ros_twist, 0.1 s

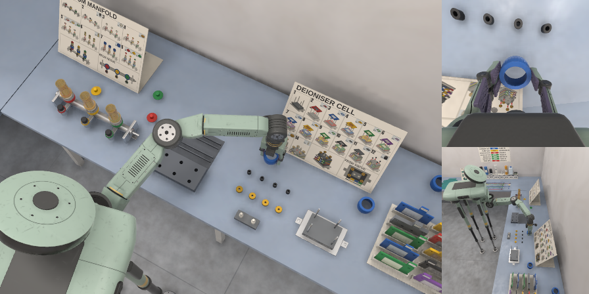R 658 -492 62, 0 0 -100, 12 99 0, 55. Base. Camera -63 -516 1771, 38 12 -92, 25 -97 -2

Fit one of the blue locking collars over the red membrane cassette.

twist: {linear: {x: 0.015, y: 0.194, z: 0.141}, angular: {x: 0.00, y: 0.04, z: 0.64}}
gripper: {position: 0.045}
cmd_vel: {linear: {x: 0.000, y: 0.000}, angular: {z: 0.00}}
